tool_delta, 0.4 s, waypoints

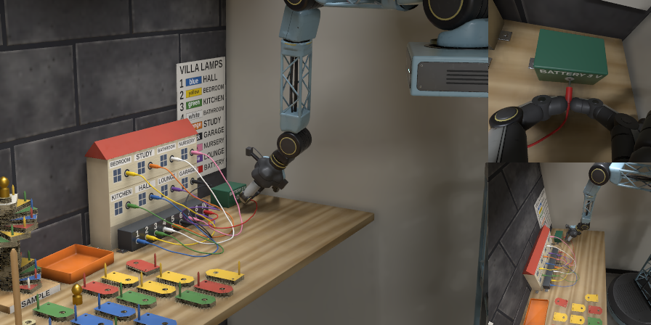R 14 682 2364, -49 76 43, 53 -14 84, 3, tips 0 -15 159, 30 126 155, 0 11 161, -30 124 158. Base. Camera 709, 0 23 97, 100 0 0

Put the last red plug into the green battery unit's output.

R506501503500500500497t500518488i500499501m500473480r500502498 B500500500
